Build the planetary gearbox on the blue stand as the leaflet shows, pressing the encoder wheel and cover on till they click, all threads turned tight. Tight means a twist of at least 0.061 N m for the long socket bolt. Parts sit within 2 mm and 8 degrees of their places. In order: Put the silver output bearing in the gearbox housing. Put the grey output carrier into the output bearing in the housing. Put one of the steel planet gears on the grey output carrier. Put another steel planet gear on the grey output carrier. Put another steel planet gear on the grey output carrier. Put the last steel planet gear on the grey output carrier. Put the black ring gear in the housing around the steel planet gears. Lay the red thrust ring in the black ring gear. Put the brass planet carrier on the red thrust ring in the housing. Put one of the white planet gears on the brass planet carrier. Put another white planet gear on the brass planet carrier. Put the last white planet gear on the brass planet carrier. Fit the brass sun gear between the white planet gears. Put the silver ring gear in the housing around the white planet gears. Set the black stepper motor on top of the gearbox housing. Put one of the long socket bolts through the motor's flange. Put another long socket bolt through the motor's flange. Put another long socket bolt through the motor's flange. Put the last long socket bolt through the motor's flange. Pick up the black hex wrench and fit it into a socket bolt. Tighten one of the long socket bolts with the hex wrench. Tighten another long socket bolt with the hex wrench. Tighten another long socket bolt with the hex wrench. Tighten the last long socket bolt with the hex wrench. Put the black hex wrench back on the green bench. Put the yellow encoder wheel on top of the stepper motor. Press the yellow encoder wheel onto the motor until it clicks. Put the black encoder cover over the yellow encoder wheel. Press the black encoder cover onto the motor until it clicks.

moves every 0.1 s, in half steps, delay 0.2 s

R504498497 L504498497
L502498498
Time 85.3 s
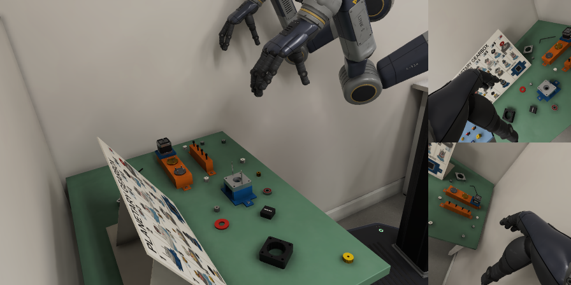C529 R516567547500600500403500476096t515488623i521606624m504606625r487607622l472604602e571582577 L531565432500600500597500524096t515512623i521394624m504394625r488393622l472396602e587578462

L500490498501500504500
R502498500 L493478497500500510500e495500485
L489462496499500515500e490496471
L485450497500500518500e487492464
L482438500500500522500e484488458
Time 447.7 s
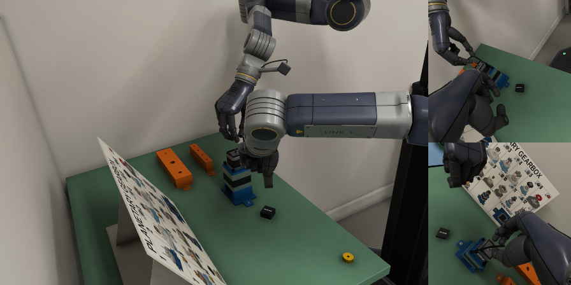C529 R506604451501600500422501438010t514534624i524559626m506560625r491540566l479539559e528538545 L519610404500600500503500400006t517468606i518437608m507457574r490460566l479461559e588557353

R519500513502608500500m500499500e456538390
R518500509502592502500e467526405
R515498505502550502500e483504442
R511494502504490499500m500499500e498482500
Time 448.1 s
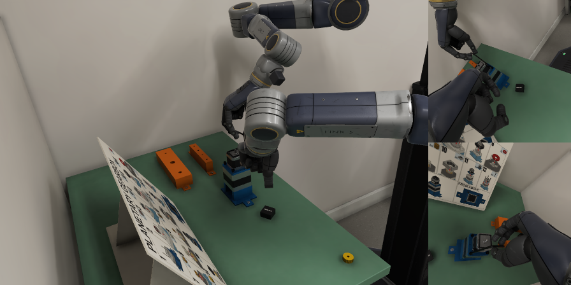C529 R509604454500600499401500510010t515534624i524559626m506559625r491540566l479539559e519546528 L519610404500600500503500400006t517468606i518437608m507457574r490460566l479461559e589557353

R509490502504438497500e515468556
R507484503502404498500e536460599
R507482503500392500500m500501500e553454616
R507486503500396500500e560460608
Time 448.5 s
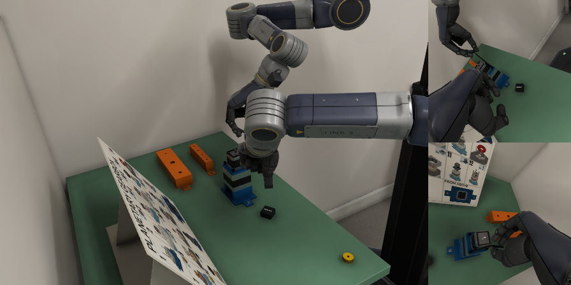C529 R511603454500600500401500511009t515534624i524559626m506558625r491540566l479539559e519543527 L519610403500600500503500400006t517468606i518437608m507457574r490460566l479461559e589557353

R507492503500404500500e559466584
R504496501498416500500e548466558
R504498499498430498500
R502496502498436500500
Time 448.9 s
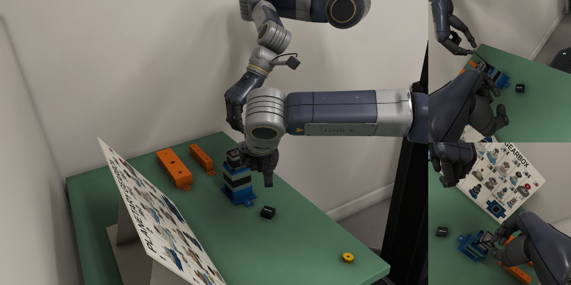C529 R512600455500600501421501439010t515534624i524559626m506559625r491540566l479539559e530534548 L519609404500600500503500400006t517468606i518437608m507457574r490460566l479461559e589557353

R502498502498438500500
R500498502498440500500
R500498502500440500500e496530501
R502498502500438500500
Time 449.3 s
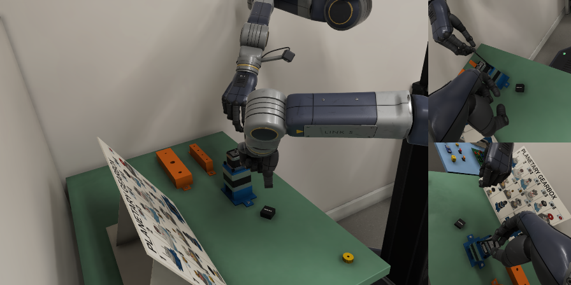C529 R512600455500600501460501408010t515534624i524559626m506559625r491540566l479539559e536529553 L519610404500600500503500400006t517468606i518437608m507457574r490460566l479461559e588557353

R504498501500430500500e483558487
R503500504500416500500
R500498502500402500500e457544445
R500498502500392500500
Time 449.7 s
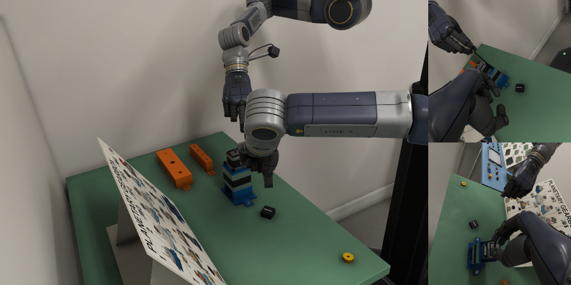C529 R512600456499600501506501400010t515534624i524559626m506559625r491540566l479539559e534538553 L519610404500600500503500400006t517468606i518437608m507457574r490460566l479461559e589557353

R500500502502384500500e441508406
R500500502502382500500
R500498500502386502500e452492393
R500498500502402502500
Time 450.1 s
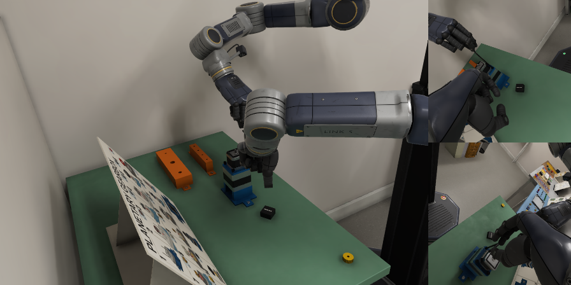C529 R512600456500600500575500434010t515534624i524559626m506559625r491540566l479539559e524545539 L519610404500600500503500400006t517468606i518437608m507457574r490460566l479461559e588557353

R498498502502424502500e477486427
R500498502502456502500
hold
hold
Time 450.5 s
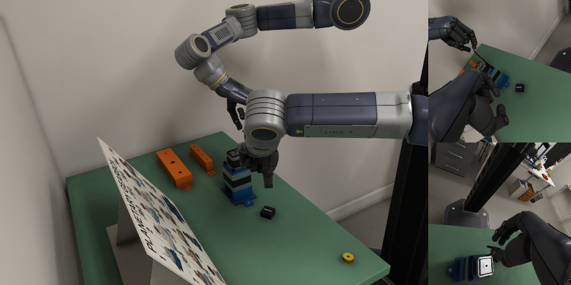C529 R511600456500600499600500500010t515534624i524559626m506559625r491540566l479539559e517543521 L519610403500600500503500400006t517468606i518437608m507457574r490460566l479461559e589557353

R500500502
R502500500500500500500
R502506500500494500500
R502510500500490500500
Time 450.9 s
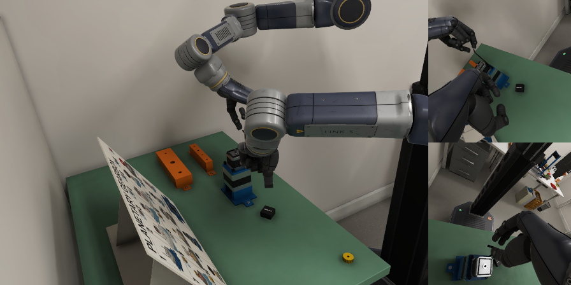C529 R511600457500600500600500507010t515534624i524559626m506559625r491540566l479539559e516543519 L519610404500600500503500400006t517468606i518437608m507457574r490460566l479461559e589557353

R502516502
R502516502500502500500
R502510500500528502500e503504516
R504504499500558502500e510508541
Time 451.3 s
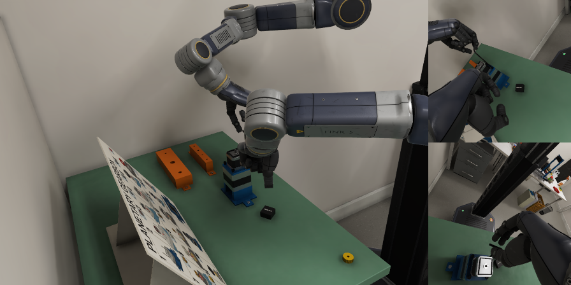C529 R511602457500600500599500512010t515534624i524559626m506559625r491540566l479539559e516544517 L519610404500600500503500400006t517468606i518437608m507457574r490460566l479461559e589557353

R511500502500584500500e525512577
R516498501498602500500e537514595
R524498497498612500500e549508604
R529498490498612500500t499500500e553502595
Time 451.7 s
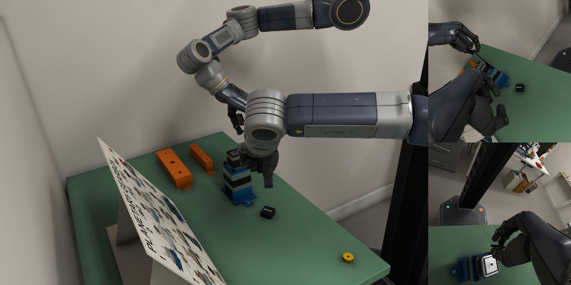C529 R511604456499600501596501473010t515534624i524559626m506559625r491540566l479539559e519546527 L519609403500600500503500400006t517468606i518437608m507457574r490460566l479461559e589557353

R528498484498608500500e550488578
R523498481498602500500e540468557
R517498482498586500500e523450534
R513498485498566500500m500499500e511436512
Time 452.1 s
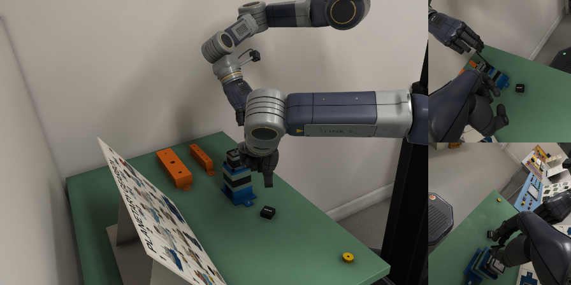C529 R516604455500600501545501411010t515534624i524559626m506560625r491540566l479539559e530545547 L519609404500600500503500400006t517468606i518437608m507457574r490460566l479461559e589557353

R509498486498556502500e498430492
R507498486500554502500t501500500e493440483
R509498486500554500500e489482484
R507500484498556498500t501501500e490544492
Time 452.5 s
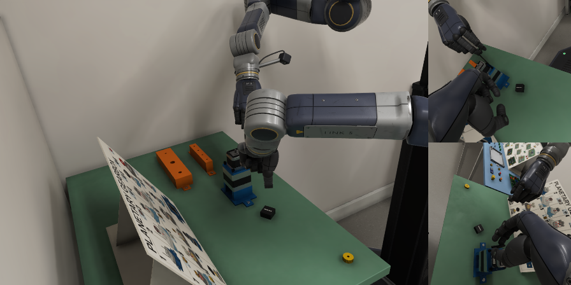C529 R519604451500600501492501400010t514534624i524559626m506560626r491540566l479539559e533532551 L519610404500600500503500400006t517468606i518437608m507457574r490460566l479461559e588557353

R503498483498558500500e484560489
R501498484500558500500m500499499
R498498482501562504500
R497500482502566508500
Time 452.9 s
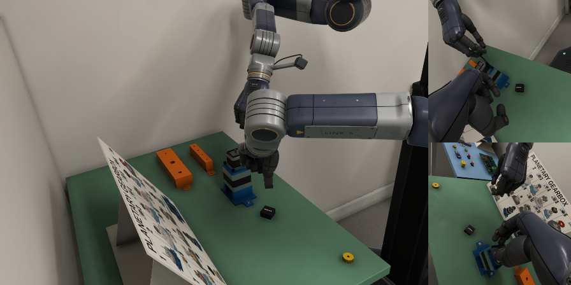C529 R520604448500600500453501412010t515534625i524559626m506559626r491540566l479539559e530536548 L519610404500600500503500400006t517468606i518437608m507457574r490460566l479461559e588557353

R495498483502566510500
R495498485504562511500e456524403
R495500487508562511500e460516388
R493500487510562510500t501501499e467516386
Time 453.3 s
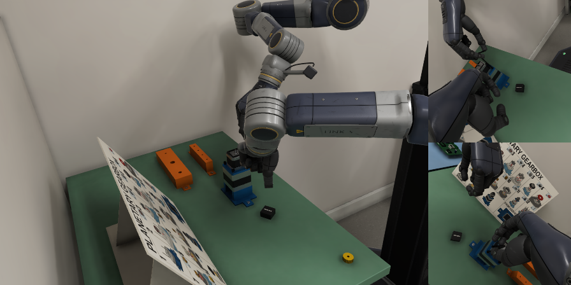C529 R518604445497600501418498443010t515534625i524559626m506559625r491540566l479539559e523545536 L519610404500600500503500400006t517468606i518437608m507457574r490460566l479461559e588557353

R492500489508560509500e481518394
R492500491507560507500e487502403
R491500494507560503500e490468408
R487500494504560501500e494450420
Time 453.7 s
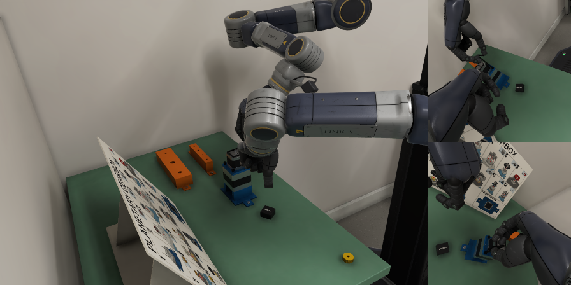C529 R516604442492599508401493485010t515534624i524559626m506560625r491540566l479539559e516549514 L519610403500600500503500400006t517468606i518437608m507457574r490460566l479461559e588557353

R487498496502560502500e499452433
R487498496500560502500t501502500e504452440 Le496500503
R489496498500528500500m499498500e505438464
R498492498501476494500t502503500e505422503
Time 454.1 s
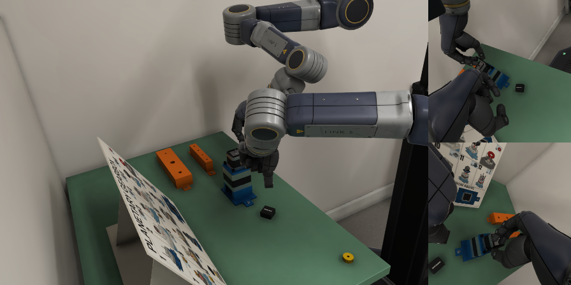C529 R513604441496599514405492529011t514533624i524559626m507560625r491540566l479539559e515541497 L519609403500600500503500400006t517468606i518437608m507457574r490460566l479461559e589557353

R504486501502434489500e504430542
R507482503501410485500m500498499e502456585
R505482505499398484500
R505488505497394484500t500499500m501501500
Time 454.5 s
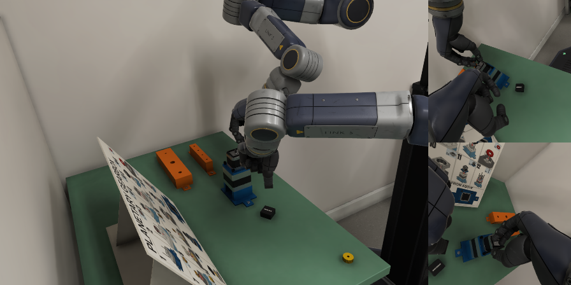C529 R512603440498599515402495519009t515535624i524559626m506559626r491540566l479539559e516526496 L519610403500600500503500400006t517468606i518437608m507457574r490460566l479461559e589557353

R505492503495400487500e524492622
R505496503494410489500t499499500e529494606
R505498503492418489500
R505498503490426492500
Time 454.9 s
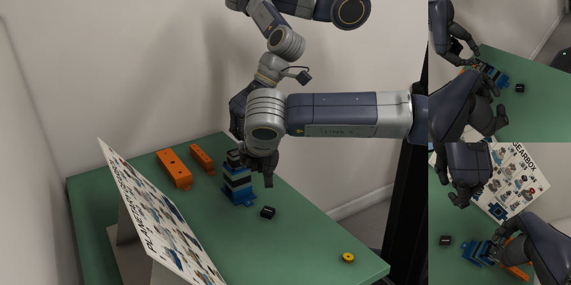C529 R513601441499599513416506447009t516535624i524559626m506559625r491540566l479539559e519522521 L519609404500600500503500400006t517468606i518437608m507457574r490460566l479461559e589557353

R502496502491434494500
R500496502493438495500
R498498502493440495500
R501500504493438497500
